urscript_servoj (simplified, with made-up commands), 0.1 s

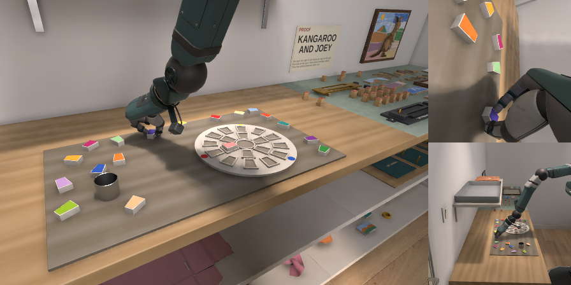R joints -16 86 68 -24 -45, 718 179 23, 43 -32 -84, 63 77 4, 7, tips 14 30 124, 16 61 125, 7 44 71. Torso joints 860. Base. Camera 134 352 318, 74 -46 -48, -51 -86 4
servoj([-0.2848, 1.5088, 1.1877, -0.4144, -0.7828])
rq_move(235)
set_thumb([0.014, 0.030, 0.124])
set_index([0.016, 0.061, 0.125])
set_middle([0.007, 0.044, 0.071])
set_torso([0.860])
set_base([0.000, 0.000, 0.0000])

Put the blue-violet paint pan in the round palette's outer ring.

servoj([-0.2657, 1.5017, 1.1074, -0.2005, -0.4360])
rq_move(255)
set_thumb([0.016, 0.036, 0.123])
set_index([0.016, 0.055, 0.123])
set_middle([0.007, 0.044, 0.068])
set_base([0.000, 0.000, 0.0003])
